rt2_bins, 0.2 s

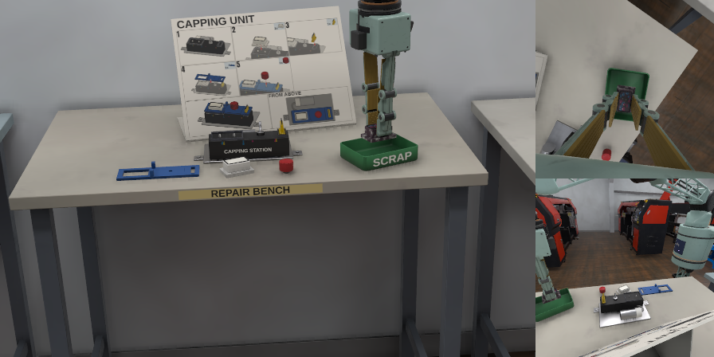R 1034 446 85, 0 0 -100, 39 -92 0, 30. Camera 725 -1383 702, 3 93 -37, 100 -5 -4

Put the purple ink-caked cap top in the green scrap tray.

0 128 128 113 128 128 128 255
